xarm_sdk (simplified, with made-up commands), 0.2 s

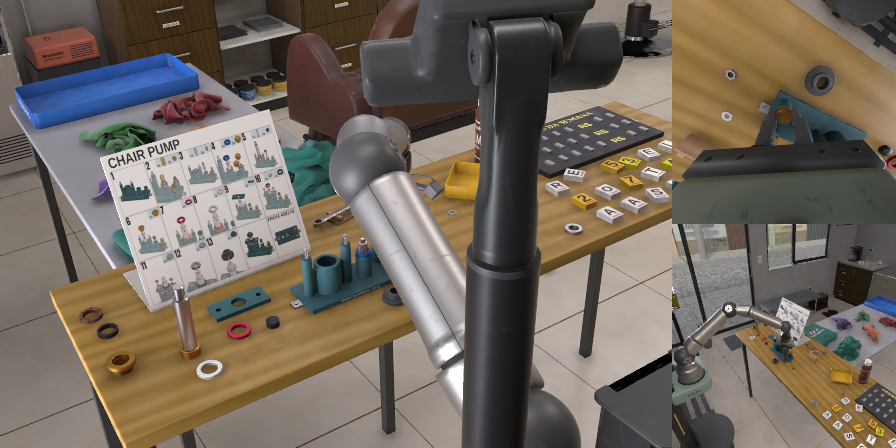R 626 -213 64, 0 0 -100, -53 85 0, 21. Base. Camera -423 479 861, 76 -41 -51, -51 -86 -6
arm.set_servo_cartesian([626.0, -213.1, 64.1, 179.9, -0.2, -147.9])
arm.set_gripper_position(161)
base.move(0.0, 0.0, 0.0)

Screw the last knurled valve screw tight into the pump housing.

arm.set_servo_cartesian([625.9, -213.2, 60.1, 180.0, 0.1, -154.9])
arm.set_gripper_position(0)
base.move(0.0, -0.1, 0.0)
